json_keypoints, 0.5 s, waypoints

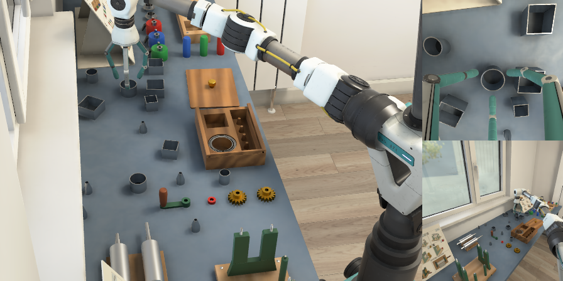R 403 -844 52, 0 -1 -100, -50 86 0, 66, tips 0 -40 199, 34 20 199, -34 19 199. Base. Camera 1200 736 1287, -45 -62 -64, -83 56 3
{"arm": {"points": [403.4, -843.5, 171.7, 424.5, -881.3, 51.9, 381.2, -807.2, 51.6], "thumb": [0.0, -39.9, 199.2], "index": [34.2, 19.5, 199.1], "middle": [-33.6, 19.2, 199.3]}, "base": [0.0, 0.0, 0.000]}

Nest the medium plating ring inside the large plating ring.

{"arm": {"points": [403.9, -842.1, 153.8, 424.2, -878.2, 34.0, 382.9, -807.7, 33.6], "thumb": [0.0, -37.3, 199.7], "index": [32.0, 18.2, 199.6], "middle": [-32.7, 18.9, 199.8]}, "base": [0.0, -0.2, 0.000]}
